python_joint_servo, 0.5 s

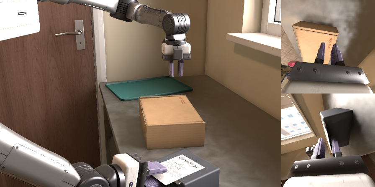R joints 61 46 -111 84 -113 -30 92, 555 -190 79, 61 77 -21, -13 -16 -98, 21. L joints 60 58 -73 102 73 -84 -27, 497 340 173, 0 0 -100, 93 36 0, 20. Torso joints 393. Base. Camera 704 -791 466, -27 91 -31, 96 28 -2
right.servo_j([1.064, 0.802, -1.946, 1.467, -1.979, -0.530, 1.599])
right.gripper.move(0.021)
left.servo_j([1.041, 1.012, -1.270, 1.780, 1.268, -1.472, -0.466])
left.gripper.move(0.020)
torso.move(0.393)
base.move(0.000, 0.000, 0.000)

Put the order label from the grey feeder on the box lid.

right.servo_j([1.067, 0.814, -1.947, 1.480, -1.980, -0.529, 1.598])
right.gripper.move(0.000)
left.servo_j([1.040, 1.012, -1.271, 1.782, 1.268, -1.472, -0.465])
